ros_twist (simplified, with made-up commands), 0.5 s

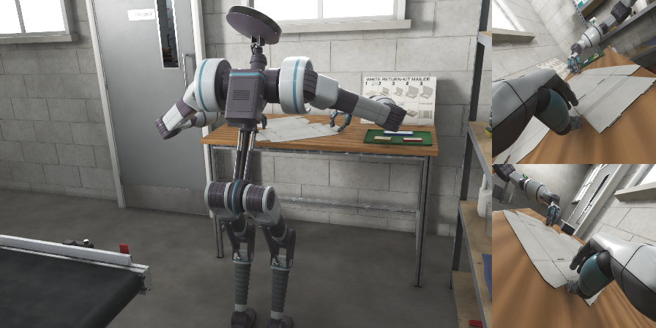R 818 -230 851, 11 46 -88, 22 85 48, 27, tips 21 35 153, 30 82 154, 6 82 154. L 727 213 850, 12 -46 -88, -24 84 -48, 26, tips 21 -36 152, 30 -82 155, 6 -82 154. Base. Camera -1723 -639 1519, 88 34 -33, 34 -94 -5

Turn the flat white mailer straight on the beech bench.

right_twist: {linear: {x: -0.041, y: 0.022, z: 0.000}, angular: {x: 0.00, y: 0.00, z: 0.00}}
right_gripper: {position: 0.029}
right_thumb: {thumb_x: 0.002, thumb_y: -0.001, thumb_z: 0.001}
right_index: {index_x: 0.000, index_y: 0.000, index_z: 0.000}
right_middle: {middle_x: 0.000, middle_y: 0.000, middle_z: 0.000}
left_twist: {linear: {x: 0.020, y: -0.022, z: -0.002}, angular: {x: 0.00, y: 0.00, z: 0.00}}
left_gripper: {position: 0.029}
left_thumb: {thumb_x: -0.001, thumb_y: 0.003, thumb_z: 0.001}
left_index: {index_x: 0.000, index_y: 0.000, index_z: 0.000}
left_middle: {middle_x: 0.000, middle_y: 0.000, middle_z: 0.000}
cmd_vel: {linear: {x: 0.000, y: 0.000}, angular: {z: 0.000}}
